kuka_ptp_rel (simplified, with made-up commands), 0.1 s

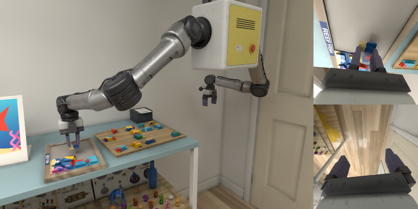R joints -8 38 -7 118 37 -101 22, 338 -356 940, 0 0 -100, 0 -100 0, 94. L joints -14 57 8 83 59 -79 -22, 329 636 927, 0 0 -100, -20 -98 0, 26. Torso joints 520. Base. Camera -565 893 1287, 75 -62 -23, -64 -77 -2

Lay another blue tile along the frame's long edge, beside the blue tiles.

L: PTP_REL {A1 3.45, A2 0.33, A3 -1.51, A4 -5.31, A5 0.72, A6 0.31, A7 -4.53}
L: GRIP(22.2)
